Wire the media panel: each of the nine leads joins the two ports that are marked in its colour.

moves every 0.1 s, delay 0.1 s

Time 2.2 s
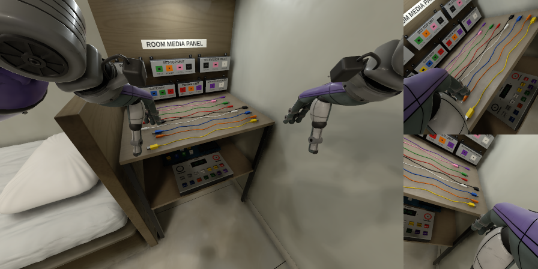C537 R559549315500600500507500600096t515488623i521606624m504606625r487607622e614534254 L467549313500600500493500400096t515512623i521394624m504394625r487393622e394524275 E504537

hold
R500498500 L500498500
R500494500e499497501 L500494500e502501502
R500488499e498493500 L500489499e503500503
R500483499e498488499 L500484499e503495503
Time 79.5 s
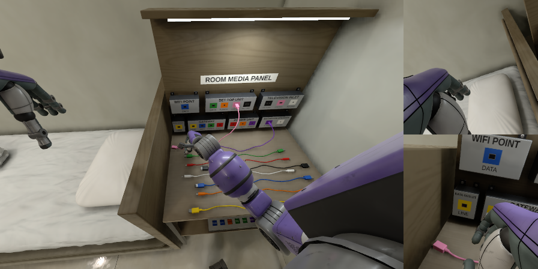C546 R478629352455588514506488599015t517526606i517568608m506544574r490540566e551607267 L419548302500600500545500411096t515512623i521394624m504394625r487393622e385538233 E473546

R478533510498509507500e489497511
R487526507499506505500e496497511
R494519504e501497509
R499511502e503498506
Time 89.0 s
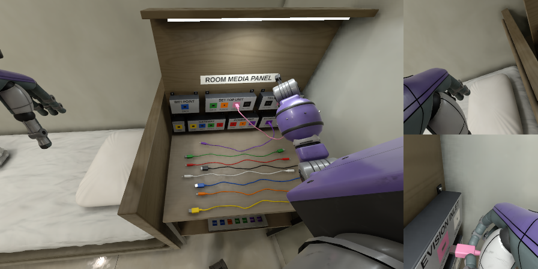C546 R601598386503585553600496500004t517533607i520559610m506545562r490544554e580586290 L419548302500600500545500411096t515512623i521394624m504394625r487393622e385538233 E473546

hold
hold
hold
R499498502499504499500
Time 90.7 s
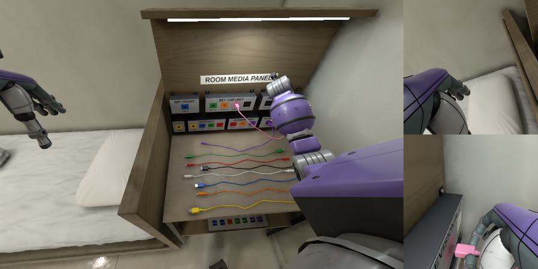C546 R600597389510586550599493493004t517533607i520559610m506545563r490544555e577583295 L419548302500600500545500411096t515512623i521394624m504394625r487393622e385538233 E473546

Rt503517491i502481487
Rt504519488i503478484
R500500502t504522486i504476481
Rt505525484i505474479
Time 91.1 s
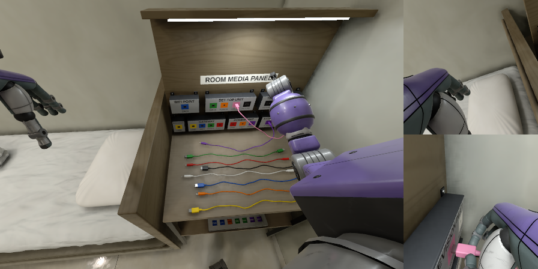C546 R600597389510586550599493493004t517533606i519559610m506545563r490544555e576583296 L419548302500600500545500411096t515512623i521394624m504394625r487393622e385538233 E473546

Rt505527481i506472476
Rt506528480i507471475
hold
R500500502
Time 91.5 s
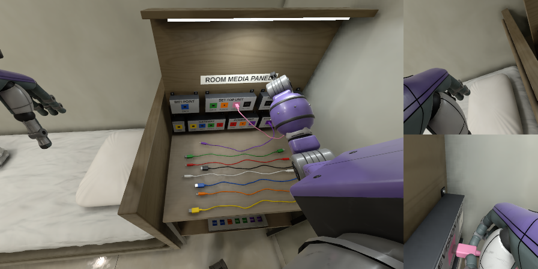C546 R600597389510586550599493493004t516533606i518559610m506545563r490544555e577583296 L419548302500600500545500411096t515512623i521394624m504394625r487393622e385538233 E473546

R500500503
R500500505
R500501506
R499501506
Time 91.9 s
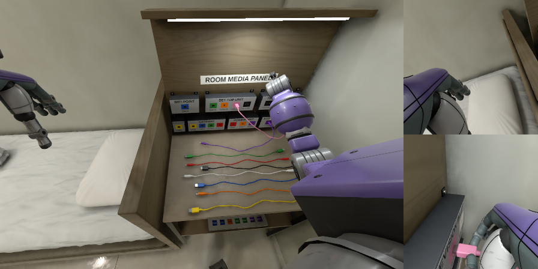C546 R600597390510586550599493493004t516534606i518560610m506545563r490544555e576583296 L419548302500600500545500411096t515512623i521394624m504394625r487393622e385538233 E473546

R499500507
R499500508
R499500508
hold
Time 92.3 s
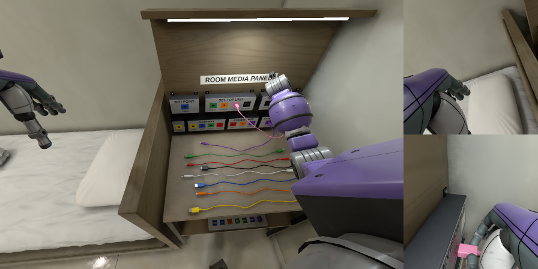C546 R600597391510586550599493493004t516534606i518560610m506545563r490544555e576582297 L419548302500600500545500411096t515512623i521394624m504394625r487393622e385538233 E473546

hold
hold
hold
hold
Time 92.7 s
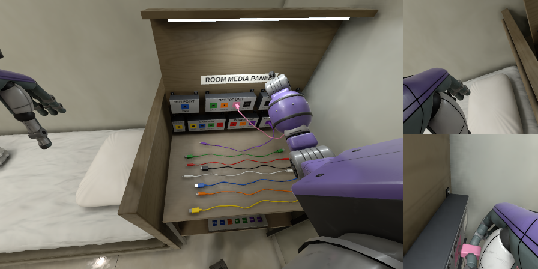C546 R600597392510586550599493493004t517534606i518560610m506545563r490544555e575582298 L419548302500600500545500411096t515512623i521394624m504394625r487393622e385538233 E473546

Rt506525484i507472478
R500501501t503512494i503485492
Rt500499500i500500501
Ri500501500
Rt499498500i499503500
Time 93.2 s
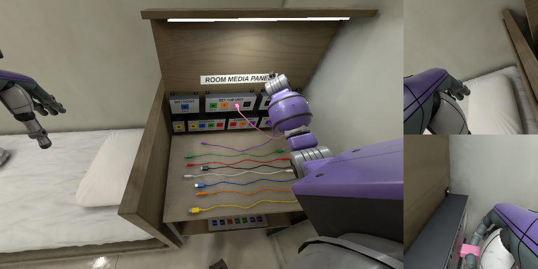C546 R600597391510586550599493493005t517533606i518561610m506545563r490544555e575582297 L419548302500600500545500411096t515512623i521394624m504394625r487393622e385538233 E473546

Rt500497500i499503499
Rt500495501i499504499
Rt501497500i500504499m500499505r500498504
R500500499t501499500i500502499m500498507r500499505
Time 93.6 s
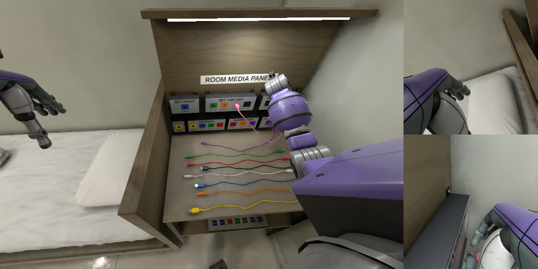C546 R600597392510586550599493493011t517529607i517565609m506545564r490543556e575582297 L419548302500600500545500411096t515512623i521394624m504394625r487393622e385538233 E473546

Ri500500499m500499508r500497507
Ri500499499m500500506r500498507
Rm500500505r500499505
Rr500500503
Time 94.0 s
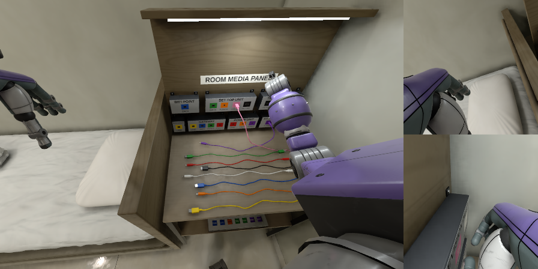C546 R600597391510586550599493493010t518529606i517565608m506544572r490540564e575582297 L419548302500600500545500411096t515512623i521394624m504394625r487393622e385538233 E473546

hold
R500499500
R500496500
R499491500
R500491498
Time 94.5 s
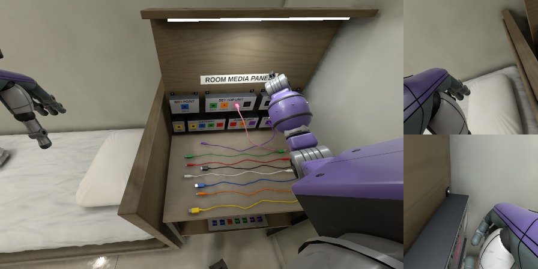C546 R600597391510586550599493493010t518529606i517565608m506543574r490541566e575582297 L419548302500600500545500411096t515512623i521394624m504394625r487393622e385538233 E473546

R501494496
R502498496
R501499498
hold
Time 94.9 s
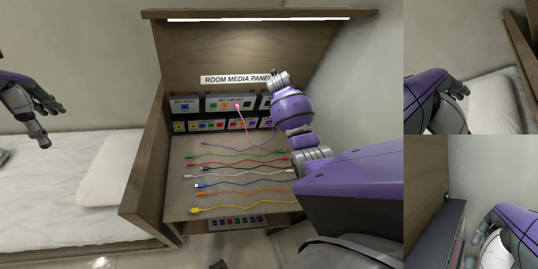C546 R600594390510586550599493493010t518529606i517565608m506543574r490541566e576582297 L419548302500600500545500411096t515512623i521394624m504394625r487393622e385538233 E473546

hold
R500491494499499500500
R500484486498498499500
R502486475493494497500e519501487
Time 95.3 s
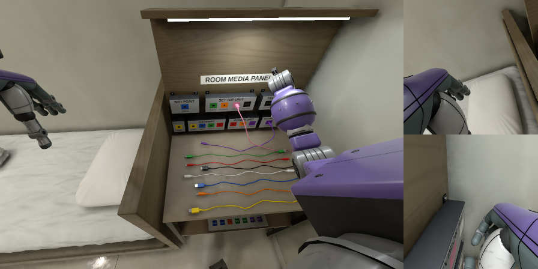C546 R600592389510586550600493494010t518529606i517565608m506543574r490541566e577582297 L419548302500600500545500411096t515512623i521394624m504394625r487393622e385538232 E473546

R504495468489490495500e525502479
R507507468486487494500
R508515472486487493500
R507520478485487493500
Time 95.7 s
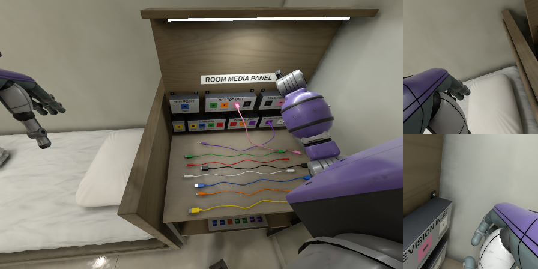C546 R602591376510592537598486510010t518529606i517565608m506543574r490541566e585582289 L419548302500600500545500411096t515512623i521394624m504394625r487393622e385538233 E473546

R506521483486487493500
R506521486486487493500
R506521488486487492500
R506520490486487492500
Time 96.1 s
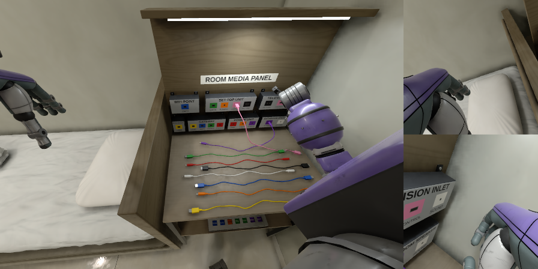C546 R605601368516597519592479534010t518529606i517565608m506543574r490541566e593583280 L419548302500600500545500411096t515512623i521394624m504394625r487393622e385538233 E473546

R506520492486487492500
R505520493486487492500
R505521494486488492500
R505522494486488492500
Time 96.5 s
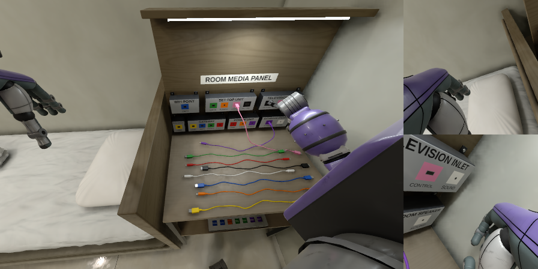C546 R608610364525597503581478554010t518529606i517565608m506543574r490541566e596581277 L419548302500600500545500411096t515512623i521394624m504394625r487393622e385538233 E473546

R505522495486488492500
R505524496486488491500e506492500
R505524497486488491500
R506526496486489491500
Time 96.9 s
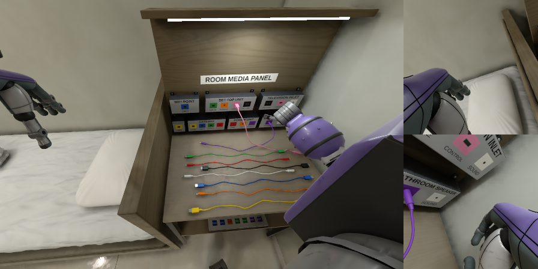C546 R610619362538592489568481571010t518529606i517565608m506543574r490541566e599578277 L419548302500600500545500411096t515512623i521394624m504394625r487393622e385538233 E473546

R506529496486489491500
R506532497486489491500
R507535496485489491500
R507533495487491492500
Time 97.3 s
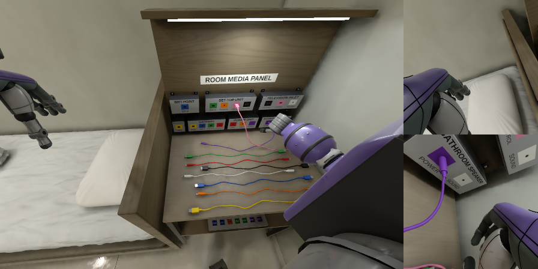C546 R613630360550584479555488582010t518529606i517565608m506543574r490541566e598578278 L419548302500600500545500411096t515512623i521394624m504394625r487393622e385538233 E473546

R506527494490492493500
R502519495494495496500
R499513496
R498506499
